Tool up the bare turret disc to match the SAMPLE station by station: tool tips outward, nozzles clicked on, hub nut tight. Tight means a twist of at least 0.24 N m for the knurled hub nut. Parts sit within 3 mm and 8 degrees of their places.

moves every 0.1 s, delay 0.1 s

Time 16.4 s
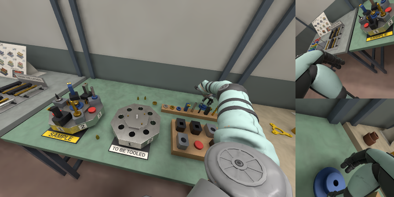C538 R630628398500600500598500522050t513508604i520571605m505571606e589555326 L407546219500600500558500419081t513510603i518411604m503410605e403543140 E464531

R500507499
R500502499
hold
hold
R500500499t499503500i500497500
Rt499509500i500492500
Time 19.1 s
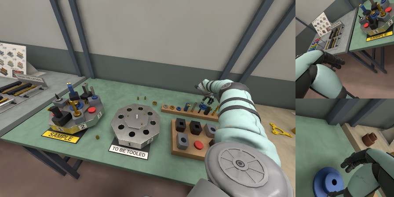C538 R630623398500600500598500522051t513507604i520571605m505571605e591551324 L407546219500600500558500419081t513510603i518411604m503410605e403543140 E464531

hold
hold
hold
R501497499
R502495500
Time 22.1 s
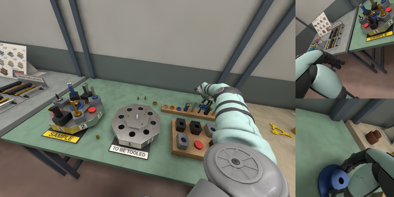C538 R631630399500600500598500522044t513512604i520565605m505571605e589558327 L407546219500600500558500419081t513510603i518411604m503410605e403543140 E464531

Rt500499500i500504500m500499500
Rt500495500i500505500m500503500
Rt500494500i500506500
Rt500494500m500503500
Rt500494500i500503500
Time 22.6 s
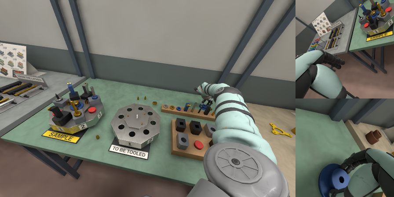C538 R631630399500600500598500522046t513511604i520570605m505569605e589558327 L407546219500600500558500419081t513510603i518411604m503410605e403543140 E464531

Rt500494500
R499499499i501500500
R500495499t500496500i500499500
R500490499t500501500m500500501
R500486498
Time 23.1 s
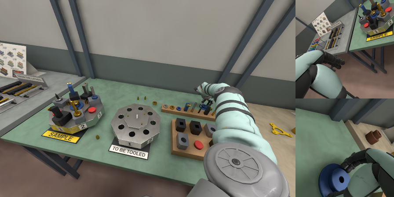C538 R631629398500600500598500522053t513505604i520571605m505571605e589556326 L407546219500600500558500419081t513510603i518411604m503410605e403543140 E464531

R500484497t500503500
R498485496
R498487495
R499492496
hold
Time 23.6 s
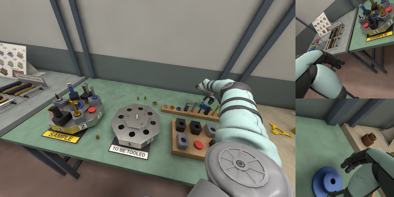C538 R630622397500600500598499522050t513508604i520571605m505571606e592550324 L407546219500600500558500419081t513510603i518411604m503410605e403543140 E464531

hold
hold
hold
R500497500
R501496501
R502498502
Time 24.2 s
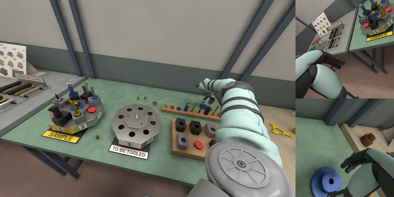C538 R631622398500600500598500522050t513508604i520571605m505571606e591551324 L407546219500600500558500419081t513510603i518411604m503410605e403543140 E464531

R502500503
hold
hold
hold
R500502498
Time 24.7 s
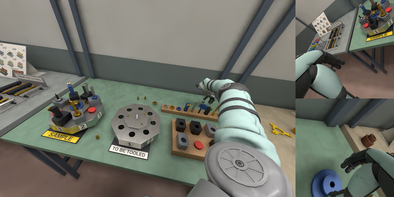C538 R631622399500600500598500522050t513508604i520571605m505571606e590553325 L407546219500600500558500419081t513510603i518411604m503410605e403543140 E464531

R501506499
R501511499
R500515499
R500512499
R500507498
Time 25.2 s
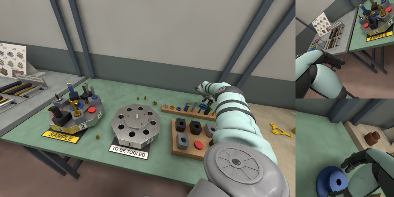C538 R631629399500600500598500522050t513508604i520571605m505571606e589558326 L407546219500600500558500419081t513510603i518411604m503410605e403543140 E464531

R500502498
hold
hold
Rt499503500i500497500m500497499
Rt499509500i500492500m500491499
Rt499512500i500488500m500499500
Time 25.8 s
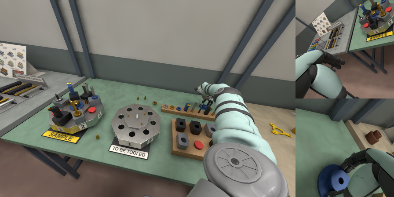C538 R632630399500600500598500522047t513509604i520568605m505570605e589559326 L407546219500600500558500419081t513510603i518411604m503410605e403543140 E464531

Rt500504500i500500499m500498500
Rt500505500i500503500m500497499
Ri500504500m500495499
Rt501507499i500498500m500492499
Rt501508499
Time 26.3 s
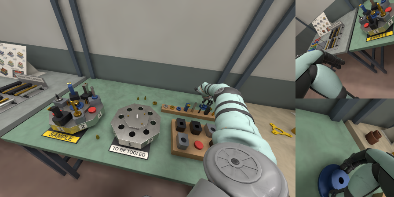C538 R631630399500600500598500522041t513513605i520566605m505566605e589558327 L407546219500600500558500419081t513510603i518411604m503410605e403543140 E464531

Rt500504500i500499500m500499500
Rt500498500i500503500m500504500
Rt500494500i500506500m500506500
Rt500493500
Rt500493500
Rt500494500i500502500
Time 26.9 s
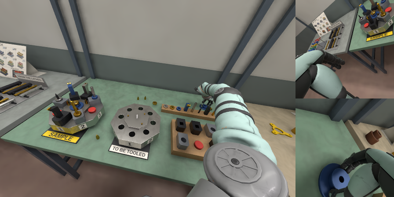C538 R632630399500600500598500522047t513511604i520570605m505570605e589558326 L407546219500600500558500419081t513510603i518411604m503410605e403543140 E464531

Rt500495500
Rm500501501
R500495499t500501500
R500490499
R499486498
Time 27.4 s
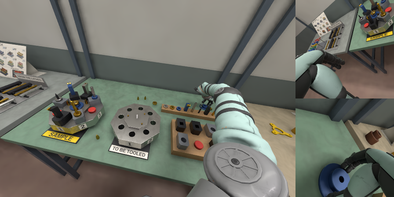C538 R632629399500600500598500522052t513506604i520571605m505571606e589557326 L407546219500600500558500419081t513510603i518411604m503410605e403543140 E464531

R499483496
R499484495t500501500
R498487495
hold
R500497498
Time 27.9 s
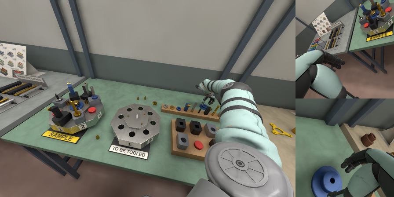C538 R631622397500600500598500522051t513508604i520571605m505571606e592551324 L407546219500600500558500419081t513510603i518411604m503410605e403543140 E464531

hold
hold
R501496500
R502495501
R502496502
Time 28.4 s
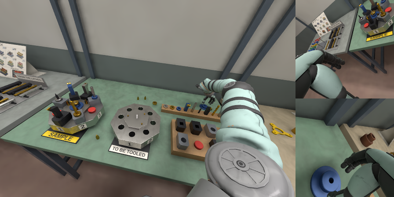C538 R631622398500600500598500522051t513508604i520571605m505571606e592551324 L407546219500600500558500419081t513510603i518411604m503410605e403543140 E464531

R502498503
R502499502
hold
hold
hold
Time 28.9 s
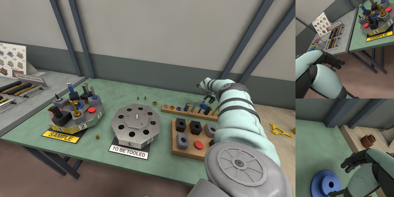C538 R632622399500600500598500522051t513508604i520571605m505571606e590553325 L407546219500600500558500419081t513510603i518411604m503410605e403543140 E464531

R500501499
R500506499
R500511499
R500514499
R500512499
R500507498
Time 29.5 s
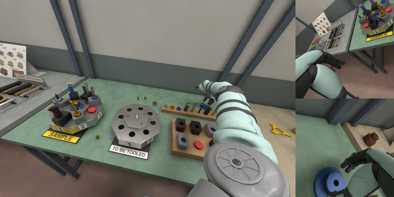C538 R632628399500600500598500522051t513508604i520571605m505571606e589558326 L407546219500600500558500419081t513510603i518411604m503410605e403543140 E464531

R500503498
hold
hold
Rt500503500i500497500m500497499
Rt500509500i500491500m500491499
Rt500512500i500488500m500488500
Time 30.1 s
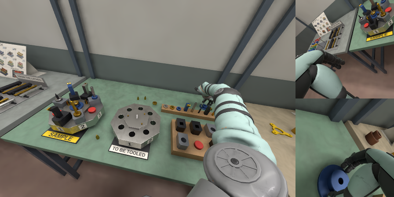C538 R632629399500600500598500522048t513509604i520570605m505570605e589559326 L407546219500600500558500419081t513510603i518411604m503410605e403543140 E464531

Rt500503500i500499500m500499500
Rt500505500i500501500m500501500
Rt500510498i499499499m500499498
hold
Rt501513497i499492499m500492498
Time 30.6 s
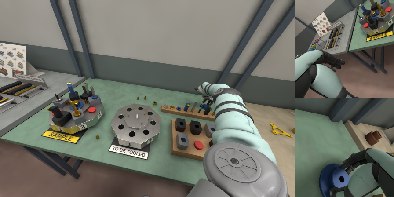C538 R632629399500600500598500522036t513517604i520565605m505566605e589559326 L407546219500600500558500419081t513510603i518411604m503410605e403543140 E464531

Ri500492499m500491499
Rt501511498
hold
R499496499t500512498
R499491499
R500483498
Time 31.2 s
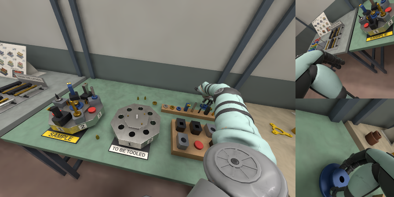C538 R632628399500600500598500522035t513516604i520563605m505564605e589558326 L407546219500600500558500419081t513510603i518411604m503410605e403543140 E464531

R499470497
R496457497
R485452492500501501500
R473453487500502501500
R464458483500503500500
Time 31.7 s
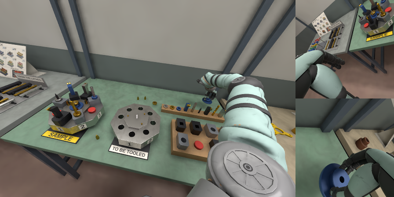C538 R626607396500600501598500521035t513516604i520563605m505564605e595541319 L407546219500600500558500419081t513510603i518411604m503410605e403543140 E464531

R457465481499503500500
R453471479499504500500
R450476478499504500500
R448480478499504501500
R448483477499504501500
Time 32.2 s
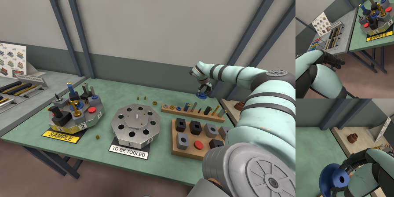C538 R600593385500600501599500514035t513516604i520563605m505564605e601534312 L407546219500600500558500419081t513510603i518411604m503410605e403543140 E464531

R447486476499504500500
R446488476499505500500
R446490477499505501500
R446492477498504501500
R446494476498504500500e475487514
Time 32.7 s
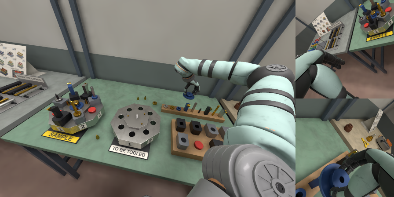C538 R570587373500600501600500506035t513516604i520563605m505564605e595531316 L407546219500600500558500419081t513510603i518411604m503410605e403543140 E464531

R446495476499504500500
R446496476499504500500t502513497
R446499476499504501500
R446501476499504501500
R446502476499504501500
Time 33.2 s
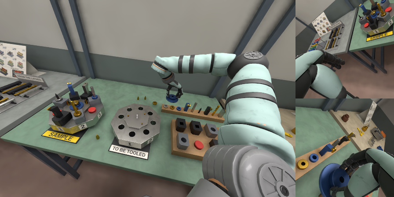C538 R541586360500600501600500499035t514516604i520563605m505564605e579526324 L407546219500600500558500419081t513510603i518411604m503410605e403543140 E464531

R446505476499504500500
R447507476499504500500
R447510476499504501500
R448512476499504501500
R454514479499504501500
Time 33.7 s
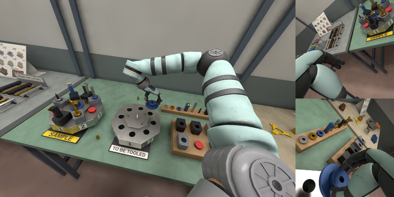C538 R511591348501600501600499491035t514516604i520563605m505564605e555529331 L407546219500600500558500419081t513510603i518411604m503410605e404543140 E464531

R461515482499503501500
R472513486499502501500t500513498
R484509491e485515503
R494505495500501501500e494509502
R499501498e498505501
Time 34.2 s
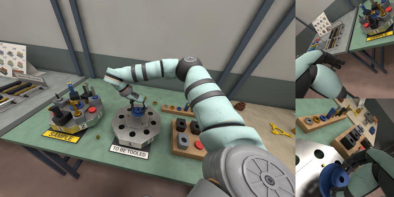C538 R498597342501600500599499488035t514516604i520563605m505564605e544535333 L408546219500600500558500419081t513510603i518411604m503410605e404543140 E464531

Re500501500
hold
hold
hold
hold
R501499500
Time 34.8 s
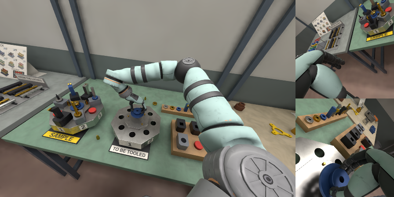C538 R498598342500600500599500487035t514516604i520563605m505564605e543537334 L407547219500600500558500419081t513510603i518411604m503410605e404543140 E464531

R502499501
hold
hold
hold
R501500499498500501500t499513497i499495499
R500502499497500501500
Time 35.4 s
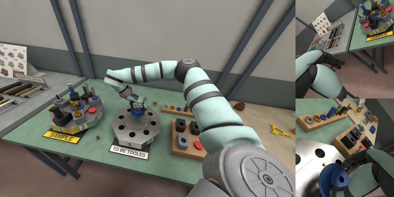C538 R498598343500600500599500487035t514516604i520563605m505564605e543537334 L407547219500600500558500419081t513510603i518411604m503410605e404543140 E464531

R500503499498500501500
R501504499
R502506499
R502508499
R501511500
